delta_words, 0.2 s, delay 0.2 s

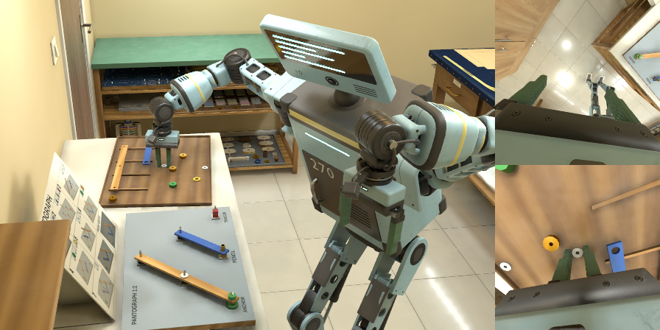R -281 1050 1954, 0 100 0, -100 0 5, 23. L 239 679 994, 0 100 0, -61 0 79, 110. Base. Camera 1067, 1 47 88, 100 -1 0

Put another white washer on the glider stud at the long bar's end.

R up 12 near 1 close 8 B500500500
